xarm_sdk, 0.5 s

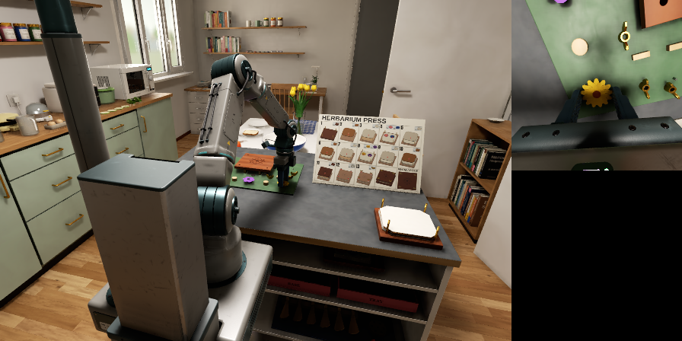R 588 -78 33, 0 0 -100, 98 -19 0, 48. Base. Camera -451 -258 560, 87 25 -42, 27 -96 -1
arm.set_servo_cartesian([587.7, -78.1, 32.8, 180.0, 0.0, 79.3])
arm.set_gripper_position(374)
base.move(0.0, 0.0, 0.0)

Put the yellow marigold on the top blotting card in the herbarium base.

arm.set_servo_cartesian([577.5, -100.3, 61.8, 180.0, 0.0, 79.3])
arm.set_gripper_position(366)
